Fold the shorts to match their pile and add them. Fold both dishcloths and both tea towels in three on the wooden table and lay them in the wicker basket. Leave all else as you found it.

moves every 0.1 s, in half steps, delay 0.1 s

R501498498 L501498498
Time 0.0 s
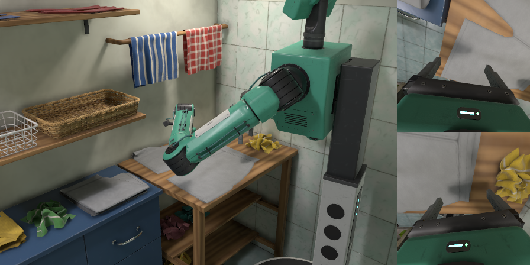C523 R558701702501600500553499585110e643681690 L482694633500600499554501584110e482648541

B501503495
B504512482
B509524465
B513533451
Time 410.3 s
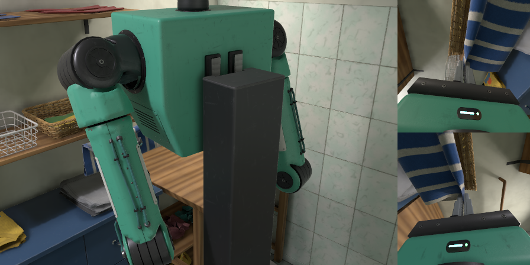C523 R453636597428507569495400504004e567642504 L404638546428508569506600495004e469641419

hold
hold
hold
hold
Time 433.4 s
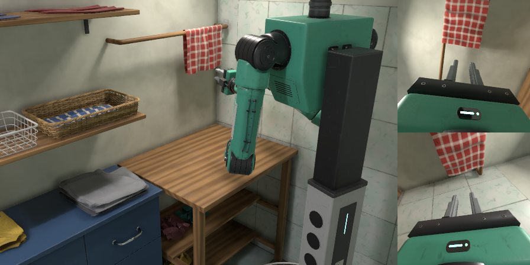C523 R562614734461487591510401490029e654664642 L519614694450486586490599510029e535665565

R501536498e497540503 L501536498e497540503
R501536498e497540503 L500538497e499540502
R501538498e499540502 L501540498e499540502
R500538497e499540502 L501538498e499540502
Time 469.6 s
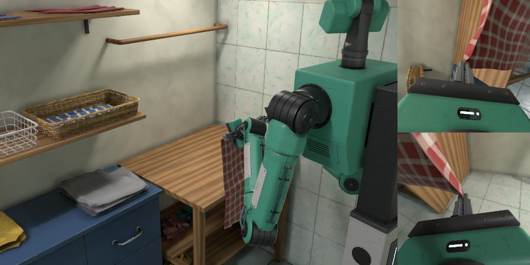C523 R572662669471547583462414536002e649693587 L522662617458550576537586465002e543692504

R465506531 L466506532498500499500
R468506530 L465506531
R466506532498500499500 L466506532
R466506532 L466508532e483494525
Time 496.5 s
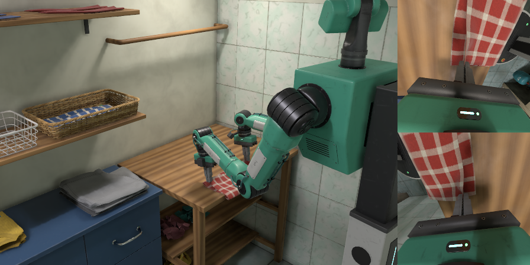C523 R559721682512598488428517568002e630670639 L508721628513598488571483432002e546679554

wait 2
R501498498
hold
R501498498500500497500 L500498500498500499500
R498500499498500496500 L496500502
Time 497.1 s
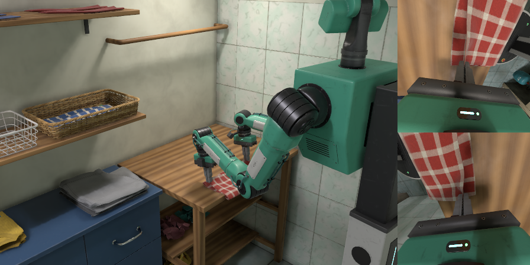C523 R559721682513598488428518568002e630670639 L508721628513598488571482432002e546679554

R498500499497500497500 L492500504497500497500
R498500499497500497500 L490500502497500497500
R498500499 L493498502497500497500
hold
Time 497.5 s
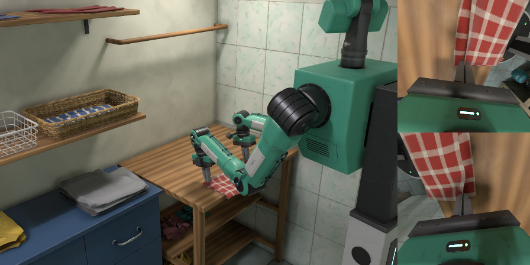C523 R558721682515598486429521567002e628668639 L506721629515598485571479433002e543677556

L501498498
hold
hold
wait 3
R504498498 L503496497
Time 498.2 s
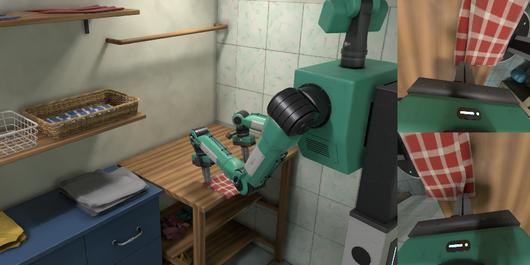C523 R558721682515598486429521567002e628668639 L506721629515598485571479433002e543677556

hold
hold
hold
R498496499500500500510 L498498499501500498510
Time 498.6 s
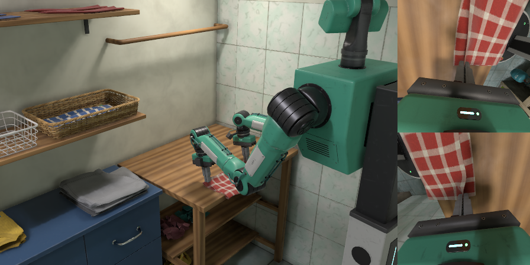C523 R558722682515598486429521567002e628669639 L507721629515598485571479433002e544677556

R497492497500500500515 L498498499503500500515
hold
R500496497 L501496498
R501496498498502499500
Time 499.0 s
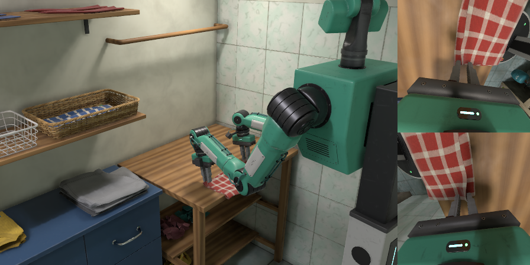C523 R558721682515598486429521567017e628668639 L506721629515598486571480433017e544677556

L501498498
hold
hold
hold
R496498502503500500500 L497496500
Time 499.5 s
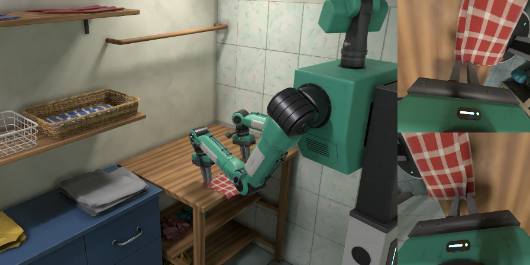C523 R558720682515598485430522568017e627668640 L506721629515598486571480433017e544677556

R492496507503498500500 L495494503
R490494510502498501500 L492492507
R488492511502500501503 L490490510500498500503
R484488513503500503500 L486488511500498503500
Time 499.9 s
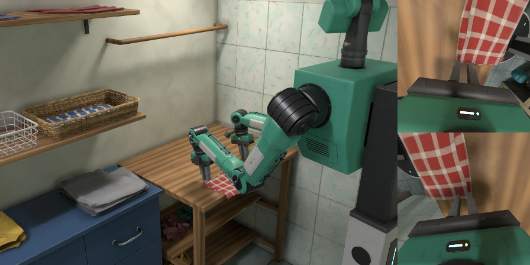C523 R556720684515598486429521567017e625666641 L505720631515598486571479433020e542676558

R482484516505500507500 L484484513503500505500
R483480515507500508500 L485480516507500508500
R487476513508500509507 L489476514508500509504
R496470505513500513500 L496472505513500513500
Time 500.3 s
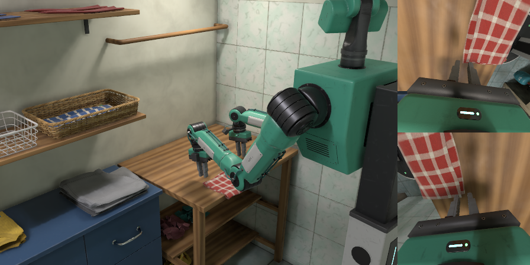C523 R552716688510599491428514568024e624664642 L501716635510599490572486432024e541675559

R504466495517500517503 L505468497517500517503
R512464489518500519500 L515464491518500519500
R514464486518500519503 L519464489518500519503e534526471
R517472485518500519500 L517472488518500519500
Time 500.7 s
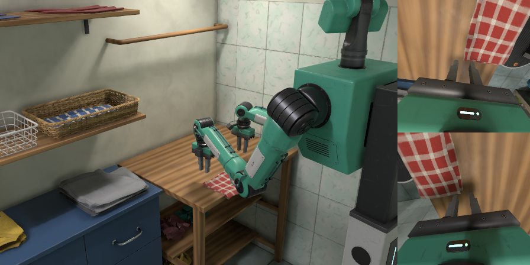C523 R553709686497600504427494569030e635671639 L504709633496600503573505432030e546680552

R517480483519500521503e551534475 L518482487519500521503
R521490481519500521500e558536467 L519490482521500522500
R524496476520500524503 L522496476521500522503
R527498473521500525500 L525498472520500524500
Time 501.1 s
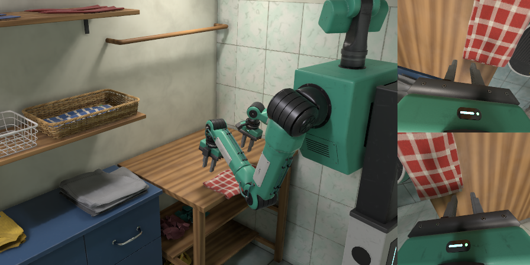C523 R558706682480596519430472566036e649679633 L508706630480596519570527434036e554687541

R532500470522500523503 L531500468520500524503
R535500466521500522500 L535500466522500523500
R536500465521500522503 L536500465522500523503
R536500465522500523500 L536500465521500525500
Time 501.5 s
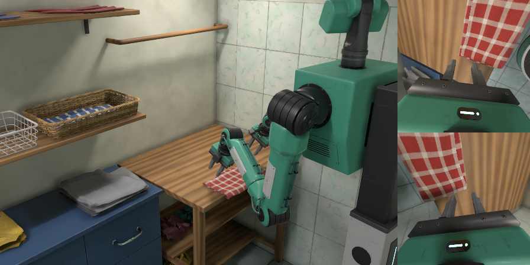C523 R565706675464587535437450559042e667685623 L516706623464587534563550440042e563693523

R535500466522500523503 L535500466522500523503
R532500470522500523500e575510442 L531500468521500522500
R531500471521500525504e570508438 L530500470521498522504
R529502474520500524500e565504439 L525502472522498523500
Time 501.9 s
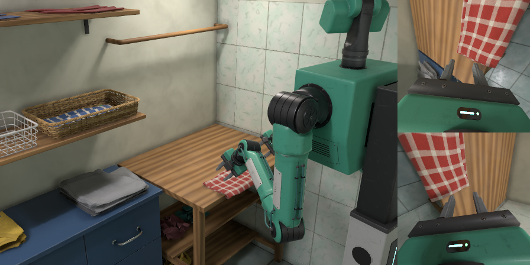C523 R572706669450572548448430549049e684688610 L523706616450573547553569450049e570694504

R524504476521500522504 L523506475521500525504
R522508476522500523500 L523510478520500524500
R520514478521500522503 L522516479521500522503
R521518481521500522500 L519518479521500522500
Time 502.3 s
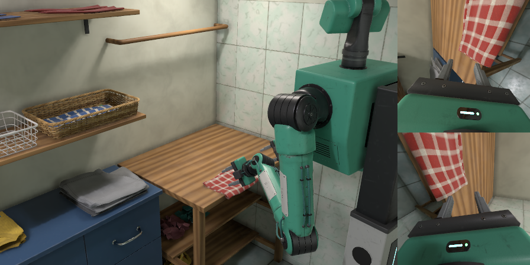C523 R577709664439554558461416537056e695688595 L528708611438554557540584463056e576693490

R519520482522500523504 L518520478521500522504
R518522481522500523500 L519522479521500525500
R518520481521500522500 L518522481520500524500
R519520482521500522500 L517522483521500522500
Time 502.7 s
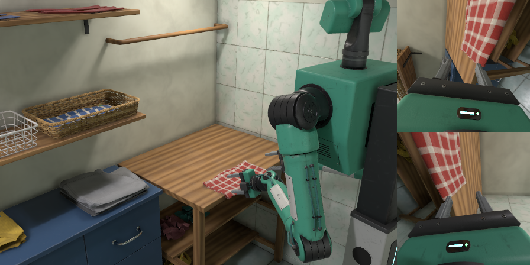C523 R582713660431533565476405522060e697688576 L532713607431533564524594477060e582690481

R518522484522500523504 L517524483521500522504
R515526484522500523500 L517526483521500522500
R514528483521502522500 L513526484521500522500
R511528486521502522500 L509526489521500522500
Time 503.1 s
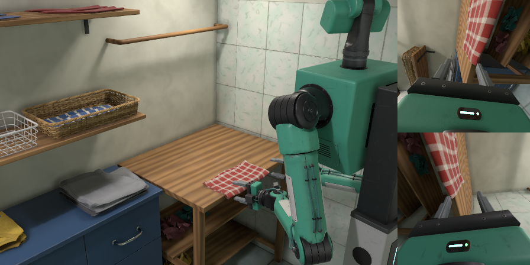C523 R585719656428510568492400506064e684688552 L536719604427511568508599492064e577690477

R506526492521500522503 L508526493521500522503
R501526498519500521500 L504526498519500521500
R499526502516500518500 L499526502516500518500
R495526506515500517500 L493526505515500517500
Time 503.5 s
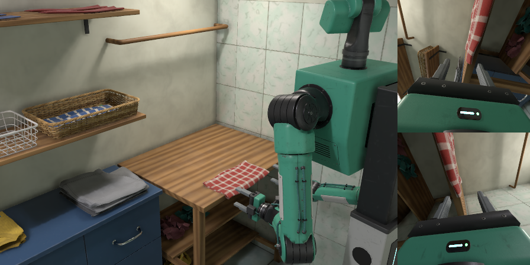C523 R586726656428489568508401492067e669689549 L537725603428490568492599507067e568692483

R494524508515500517500 L492526507515500517500
R493514505510500510500 L495514506
L499502502503500503500
hold
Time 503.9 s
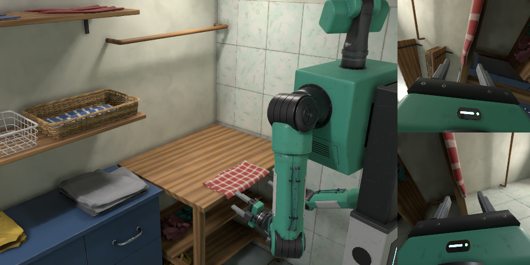C523 R584730657429479567515402485067e663690553 L535729605429479567485598514067e564693489

hold
R491496508498500499500 L490498510498500499500
R479494516497500497496 L480496522497500497496
R478492518 L478494524
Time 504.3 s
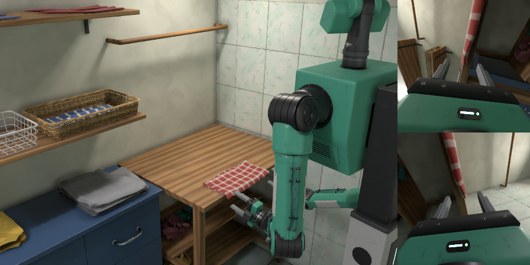C523 R583729659429480567514402486063e662691554 L533729607429480567486598513063e563693490

R480492515497500497497 L483494517500500497497
R486490511 L487492513498500496500
R492490507497500497494 L491490508497500497494
R495490503497500495500 L493490505497500497500
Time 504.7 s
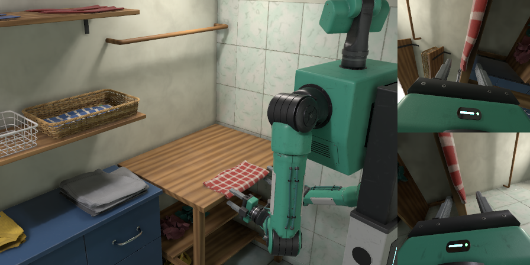C523 R579727662428483568513402488054e661691556 L530727610428483568488599512054e562694491

R496488502497500495494 L496488502497500495494
R499488502495500496500 L497488500497500495500
R500488500495500496492 L500490500495500496492
R501492498497500495500 L501492498495500496500
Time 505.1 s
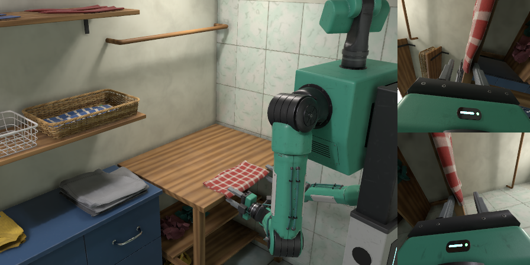C523 R578725662428488568509401492040e663691555 L529725611428488568491599508040e563693490

R501494498498500496492 L501494498497500495492
R501496498497500497500 L501496498
R501496498497500497491 L501496498497500497491
R501498498497500497500 L501498498497500497500e514498496
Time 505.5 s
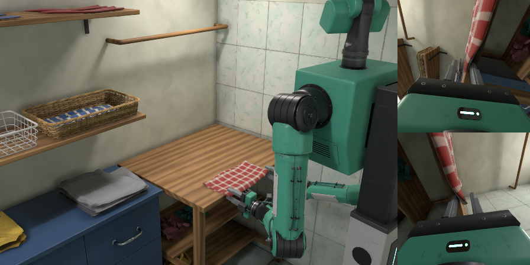C523 R578724662428491568506400494023e665691554 L529724611427492568494600506023e565693488

R500502500497500497491 L501500498497500497491
R500504500497500497500 L502504501497500497500
R500504500498500496493 L500504500498500496494
R500504500498500496500 L498504499498500496500
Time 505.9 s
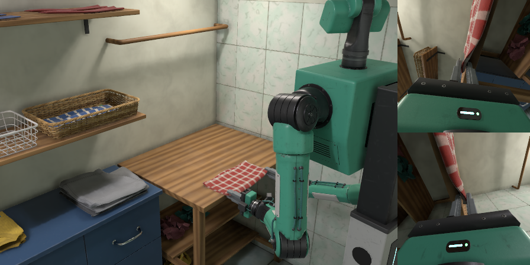C523 R578725662427495569504400496005e666691555 L529725611427495568496600504006e567693488

R500502500498500499495 L498504499498500499495
R500504500498500499500 L500504500498500499500
R500504500 L502504501
R501502498 L501504498
